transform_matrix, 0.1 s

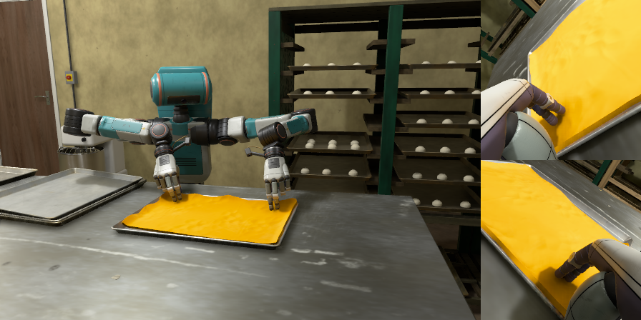R 535 79 21, -2 24 -97, 99 13 1, 63, tips 15 8 122, 24 83 123, 7 89 123, -8 31 78, -18 32 70. L 602 399 20, 2 14 -99, -100 4 -1, 61, tips 15 -10 122, 24 -90 123, 6 -83 123, -9 -31 78, -18 -32 70. Camera 1800 401 424, -97 -9 -22, -8 100 -2
right matrix: -0.133 0.991 -0.018 0.535 0.962 0.133 0.240 0.079 0.240 0.015 -0.971 0.021; gripper: 0.063; thumb: 0.015 0.008 0.122; index: 0.024 0.083 0.123; middle: 0.007 0.089 0.123; ring: -0.008 0.031 0.078; little: -0.018 0.032 0.070
left matrix: -0.033 -0.999 0.018 0.602 -0.990 0.035 0.136 0.399 -0.136 -0.013 -0.991 0.020; gripper: 0.061; thumb: 0.015 -0.010 0.122; index: 0.024 -0.090 0.123; middle: 0.006 -0.083 0.123; ring: -0.009 -0.031 0.078; little: -0.018 -0.032 0.070

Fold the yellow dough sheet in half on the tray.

right matrix: -0.131 0.991 -0.033 0.529 0.962 0.135 0.236 0.082 0.238 -0.001 -0.971 0.018; gripper: 0.058; thumb: 0.015 0.012 0.122; index: 0.024 0.077 0.123; middle: 0.006 0.086 0.123; ring: -0.008 0.031 0.076; little: -0.017 0.032 0.069
left matrix: -0.033 -0.999 0.002 0.594 -0.990 0.033 0.138 0.402 -0.137 0.002 -0.990 0.017; gripper: 0.052; thumb: 0.015 -0.013 0.122; index: 0.024 -0.079 0.123; middle: 0.006 -0.078 0.123; little: -0.017 -0.032 0.071
